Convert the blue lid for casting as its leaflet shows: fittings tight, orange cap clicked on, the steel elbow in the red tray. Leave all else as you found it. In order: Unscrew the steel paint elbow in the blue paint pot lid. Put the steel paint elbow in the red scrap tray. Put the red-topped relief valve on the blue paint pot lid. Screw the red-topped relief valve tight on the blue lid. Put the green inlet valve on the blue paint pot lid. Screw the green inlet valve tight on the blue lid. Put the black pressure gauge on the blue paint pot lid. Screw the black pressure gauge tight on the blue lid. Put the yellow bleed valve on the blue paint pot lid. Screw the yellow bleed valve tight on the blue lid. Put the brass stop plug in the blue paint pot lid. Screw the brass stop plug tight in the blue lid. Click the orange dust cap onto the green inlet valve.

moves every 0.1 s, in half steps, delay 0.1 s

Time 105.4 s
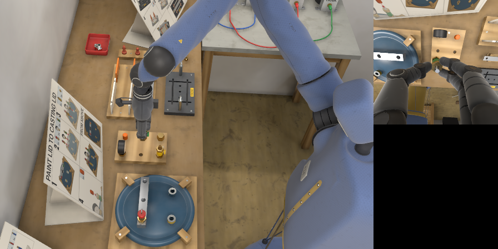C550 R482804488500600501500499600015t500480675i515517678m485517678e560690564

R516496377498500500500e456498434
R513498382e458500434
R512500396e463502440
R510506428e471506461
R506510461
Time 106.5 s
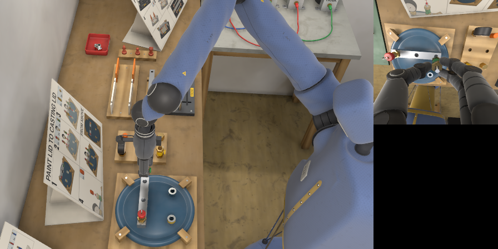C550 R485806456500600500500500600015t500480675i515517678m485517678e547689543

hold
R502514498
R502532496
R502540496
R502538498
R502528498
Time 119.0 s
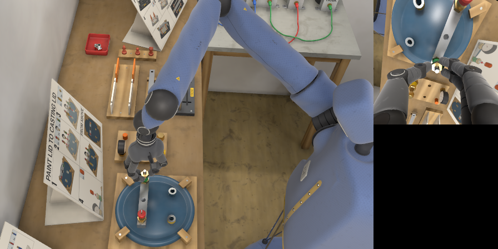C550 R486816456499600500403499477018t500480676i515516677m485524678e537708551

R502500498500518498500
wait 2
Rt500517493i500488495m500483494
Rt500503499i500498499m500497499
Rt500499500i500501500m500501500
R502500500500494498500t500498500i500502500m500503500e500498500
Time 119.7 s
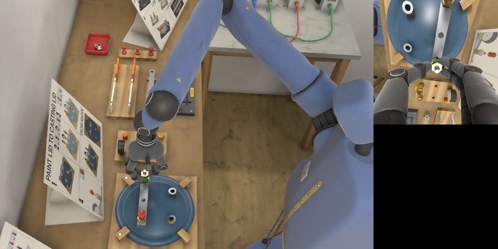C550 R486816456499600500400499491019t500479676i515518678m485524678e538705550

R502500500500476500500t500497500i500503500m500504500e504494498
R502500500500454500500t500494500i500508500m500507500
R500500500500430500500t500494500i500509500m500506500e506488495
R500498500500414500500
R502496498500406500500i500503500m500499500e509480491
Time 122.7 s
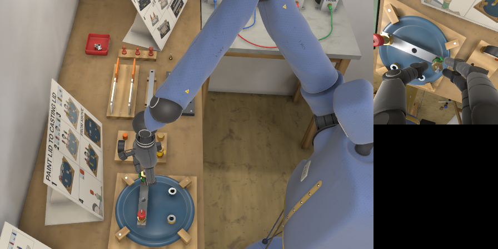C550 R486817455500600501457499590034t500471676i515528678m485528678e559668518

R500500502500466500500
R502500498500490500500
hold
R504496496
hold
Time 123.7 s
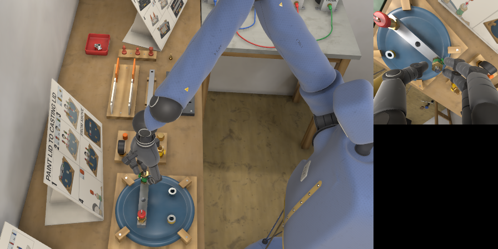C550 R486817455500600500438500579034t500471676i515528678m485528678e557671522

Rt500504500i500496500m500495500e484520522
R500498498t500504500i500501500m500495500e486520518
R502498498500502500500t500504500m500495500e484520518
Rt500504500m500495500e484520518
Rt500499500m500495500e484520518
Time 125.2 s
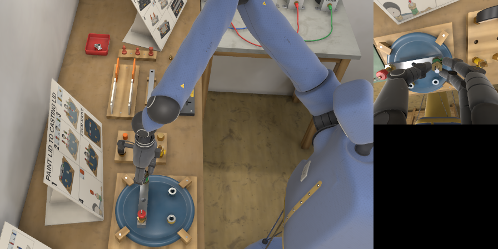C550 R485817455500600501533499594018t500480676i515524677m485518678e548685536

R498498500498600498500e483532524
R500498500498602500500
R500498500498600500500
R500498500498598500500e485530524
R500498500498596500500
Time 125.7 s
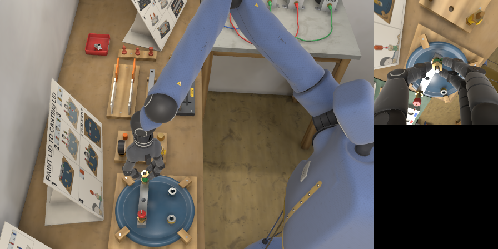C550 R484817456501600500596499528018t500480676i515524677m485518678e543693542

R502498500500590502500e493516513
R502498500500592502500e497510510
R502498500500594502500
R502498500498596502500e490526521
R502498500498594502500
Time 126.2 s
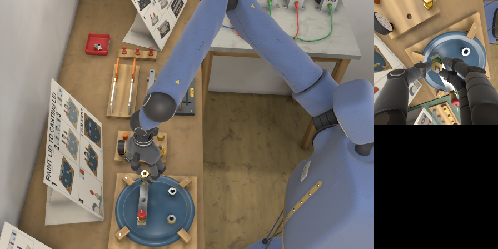C550 R485817456501600500583499444018t500480676i515524677m485518678e541698545

R504498500500596502500
R504498500500596502500e489524513
R504498498502596502500
R504498498502596500500
R504498498500596500500e491524509
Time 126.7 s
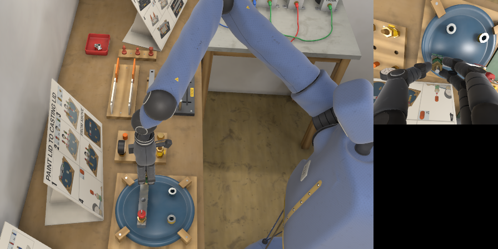C550 R485817457501600500508500400018t500480676i515524677m485518678e538704549

R504498498500598502500
R504498498502596502500
R502498496502596500500e488520501
R502498496502596500500
R502498496502594500500e490516501
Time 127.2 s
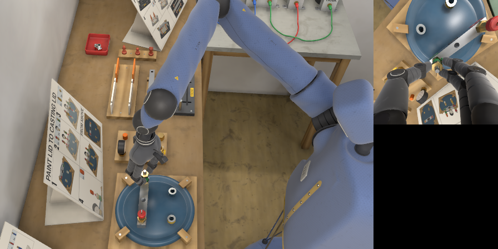C550 R486817456500600499426499433018t500480676i515524678m485518678e536710552

R502498496502586500500e501488492
R502498496502574500500e518454478
R502498496502550500500e520454480
hold
hold
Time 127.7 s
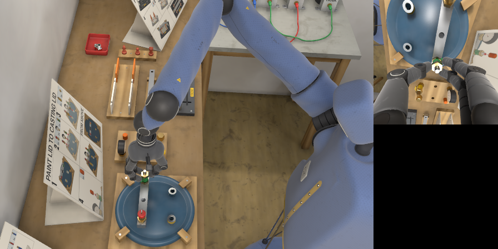C550 R486817456499600500400499491018t500480676i515524677m485518678e538705550

Rt500522490i500481493m500482492
Rt500510496i500491497m500492497
Rt500499500i500501500m500501500
R500498498500494498500t500498500i500502500m500502500
R500498500500476498500t500498500i500504500m500503500
R502498500502454500500t500497500i500505500m500504500e503488494
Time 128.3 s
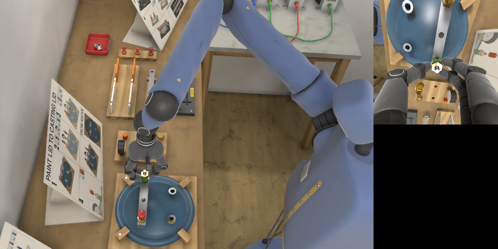C550 R486817456500600499401500489022t500478676i515524677m485519678e538705550

R502496498502432502500t500495500i500506500m500507500
R502496498500414502500m500506500e509480491
R500498500500404500500i500500501
R500498500500404500500t500498500i500497500m500502500e511478489
R500498500500404500500i500497500
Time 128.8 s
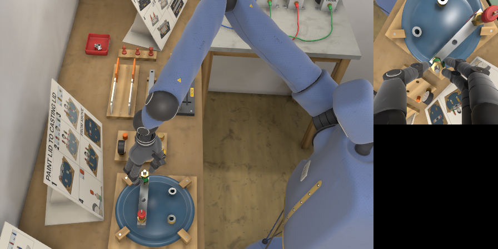C550 R486817457500600500429500430034t500472676i515531678m485526678e541700548

R500496498502404500500i500498500
R498496498502404502500e510478485
R498498498500404502500
R500498498500404500500e512478485
R500498498500404500500
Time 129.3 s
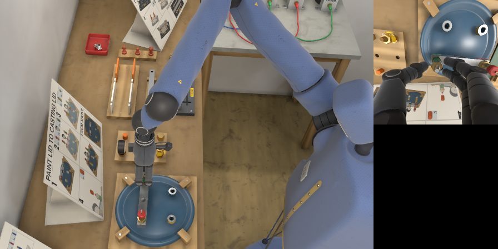C550 R485817457500600500511500401034t500471676i515528678m485527678e544694544

R500498496500402500500e512474479
R500496496500400500500
R502496496500400502500
R502498496500400502500e511476477
R502498496500400500500
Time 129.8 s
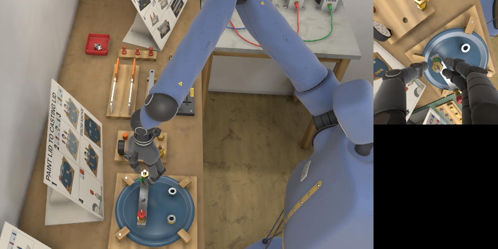C550 R484817456500600500586499449034t500471676i515528678m485527678e547686538

R499496494500400500500e513474472
R501498494500400502500
R504498496500400502500
R504496498500400502500e517476472
R502496496500400500500
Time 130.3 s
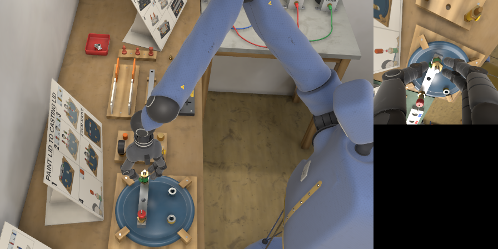C550 R485817456500600500592500540034t500471676i515528678m485527678e551679531

R504496496500400500500
R504498498500400500500e515476470
R504498498500402502500
R506498495500400502500
R504498498500400500500e518478466
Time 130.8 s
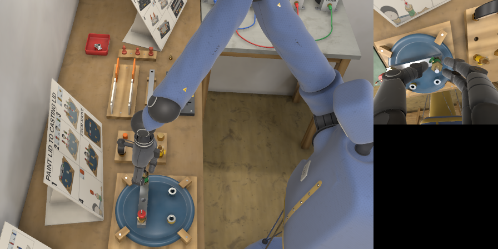C550 R485817455500600500522500598034t500471676i515528678m485527678e557671522

R504498498500404500500e511486477
R504496500500418500500e492512517
R502498502500438500500e478526541
R500498500500468500500
R502498498
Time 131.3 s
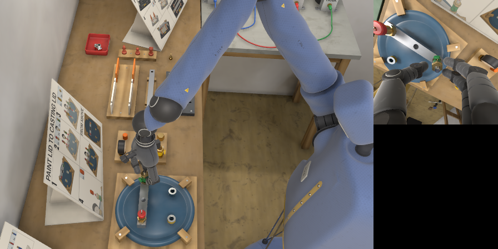C550 R486817456500600500445500584034t500471676i515528678m485527678e558670521

hold
hold
hold
hold
Rt500504500i500495500m500495500e489514513
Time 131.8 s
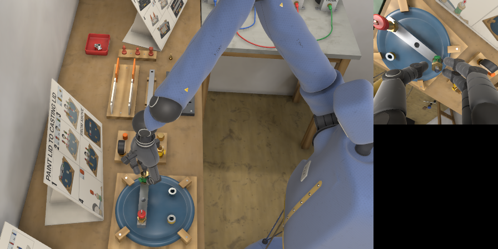C550 R486817456500600500442500581034t500471676i515528678m485527678e558671522

R502498496e484520522
R502498498500502500500e484520522
Rt500504500i500495500m500495500e486516520
R504498496500502500500m500496500e486518518
Rt500504500i500495500m500495500e486520518
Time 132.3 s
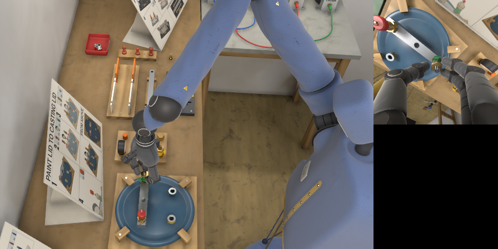C550 R486817455500600500442500582024t500475676i515522678m485522678e555674526

R502498498500502502500t500504501i500495500m500501500e486520518
Ri500501500e486518518
R502498498500502500500t500504498i500496498m500495498
R502498498502510500500t500514493i500488495m500486495
R500498498502542500500t500519491i500483494m500481494
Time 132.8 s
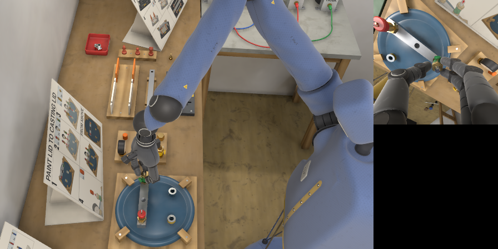C550 R486817455500600499444500583019t500479677i515520678m485521678e553677531

R500498496500578500500m500483494
R500496496498596500500t500520491i500484494m500482493
R500498498500598500500t500523489i500482493m500480492
R500498498500598500500t500527487i500480492m500477491e480528518
R500496496500598500500m500478491
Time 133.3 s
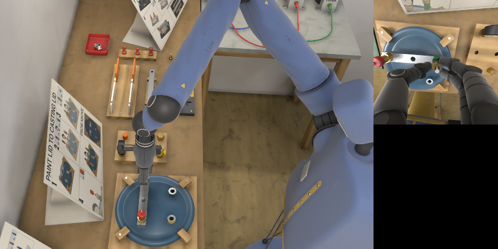C550 R485817455500600500508500600015t500480676i515517677m485518677e549684535

R500496498500598500500
R500498498500600500500t500526487e482532520
R502496498500598500500
R502496498500598500500e484530520
R502498498498598500500
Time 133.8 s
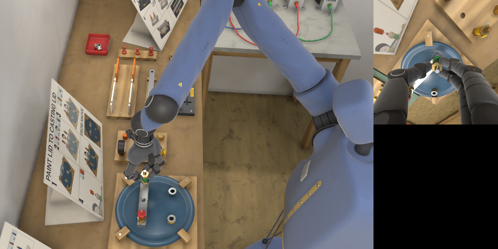C550 R485817456500600501585500553015t500480676i515517677m485518678e544691540

R502498500498596500500e486528520
R502496500500592500500
R502496498500590500500e494510505
R504498498500592500500
R504498498500596500500e489520511
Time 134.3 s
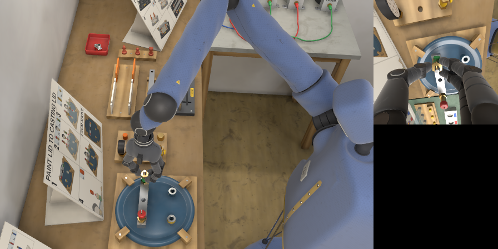C550 R484817456500600500595500468015t500481676i515517677m485518678e542696544

R502496498500598500500
R504496498500598500500
R504498498500598500500e490528515
R504498498500598500500
R504496498500594500500
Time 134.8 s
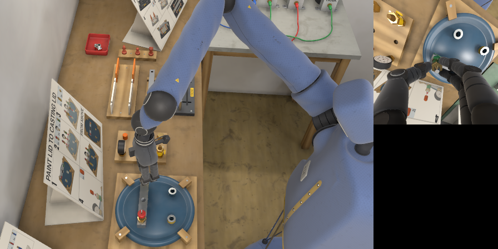C550 R485817457501600500532500405014t500480676i515516677m485518678e539702548

R502498498500594500500e489524511
R502498498500594500500
R502496498500590500500i500485493m500476490e498500500
R502496498500580500500e513470489
R500496498500556500500e513472489
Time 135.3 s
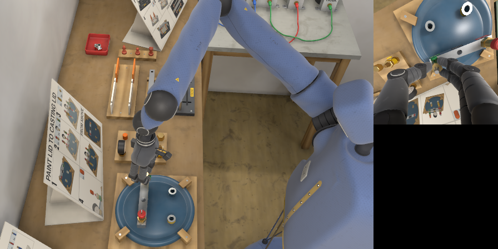C550 R486817456500600499449500414012t500482675i515512676m485519678e537706550

R498496498500528500500i500489495
hold
Ri500491495m500474489
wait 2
Rt500513495i500495498m500486496
Rt500501500i500500501m500499500
Rt500499500i500502500m500501500
R496496500t500498500i500503500m500502500
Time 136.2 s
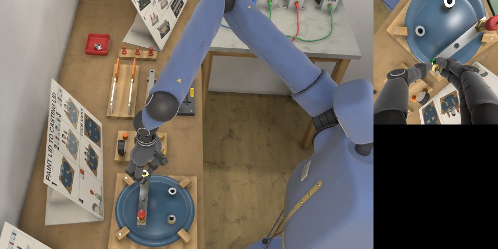C550 R486817456500600500430500429013t500480675i515510676m485521679e539703549

Rt500497499i500505499m500503499
Rt500492500i500515501m500508500
Rt500489500i500521501m500509499
Rt500493501i500522502m500506500
Rm500502500
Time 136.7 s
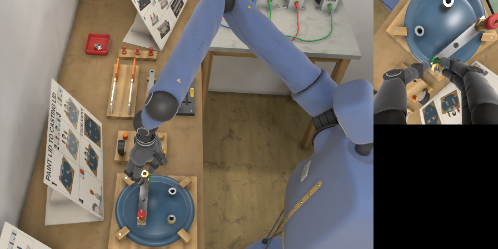C550 R486817456500600499429500430031t500472676i515522677m485528678e539703549

Ri500502501
Ri500497501m500499500
hold
R502488498i500497500
R502474498
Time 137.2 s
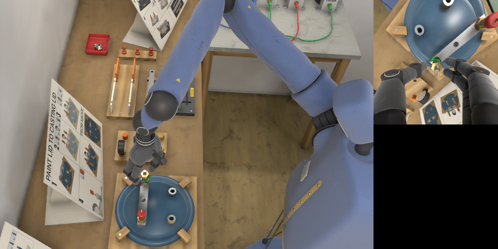C550 R486817456500600499429500430039t500469676i515531678m485530678e539703549

R499452506501488506500
R491430523500464516500e547458525
R480430540503440530500e565454545
R472454555508420539500e567470563
R467480562514410539500e560488570
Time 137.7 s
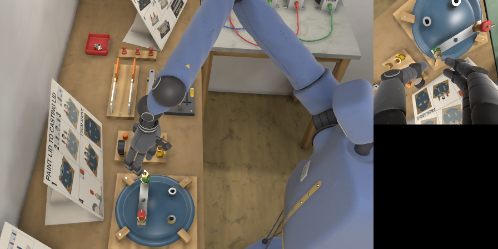C550 R483804461489599499449493414038t500469676i515530678m485530678e549694554

R463490561520412532500e547498559
R464496556525416521500e537498544
R465498550525420507500e528488519
R469502546523426491500e512488497
R467506546524428483500e494492481
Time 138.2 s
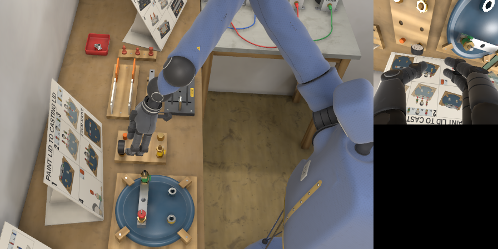C550 R473802477469595496527505404038t500469676i515530678m485530678e561691566

R469514544522428479500e479498472
R472522539517428476500e472498463
R476528535515426476500
R479538529512422481500
R483548524508420485500
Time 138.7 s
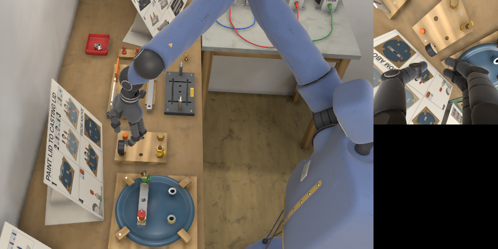C550 R465807489491600498583507445038t500469676i515530678m485530678e557689558

R488542517505434489500
R495530509503454494500e471526495
R498514502502476498500e481526508
Re491516507
hold
